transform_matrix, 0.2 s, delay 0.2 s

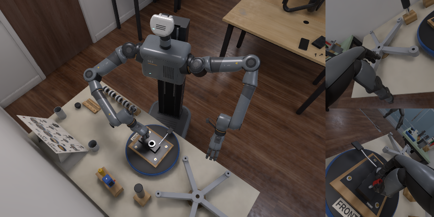R 451 -17 172, 0 -2 -100, 12 99 -2, 12, tips 17 32 124, 25 59 125, 6 62 125, -13 54 121. L 420 427 201, -1 0 -100, -100 0 1, 96, tips 17 13 122, 29 -106 123, 6 -107 125, -18 -107 121. Base. Camera 1021 329 1516, -50 -18 -84, -33 94 -1
right matrix: -0.993 0.121 0.000 0.451 0.121 0.992 -0.016 -0.017 -0.001 -0.016 -1.000 0.172; gripper: 0.012; thumb: 0.017 0.032 0.124; index: 0.025 0.059 0.125; middle: 0.006 0.062 0.125; ring: -0.013 0.054 0.121
left matrix: -0.001 -1.000 -0.006 0.420 -1.000 0.001 0.002 0.427 -0.002 0.006 -1.000 0.201; gripper: 0.096; thumb: 0.017 0.013 0.122; index: 0.029 -0.106 0.123; middle: 0.006 -0.107 0.125; ring: -0.018 -0.107 0.121
base: 0.000 0.000 0.000

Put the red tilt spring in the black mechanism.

right matrix: -0.993 0.121 0.000 0.450 0.121 0.993 -0.016 -0.017 -0.002 -0.016 -1.000 0.138; gripper: 0.000; thumb: 0.019 0.046 0.119; index: 0.024 0.052 0.122; middle: 0.006 0.055 0.122
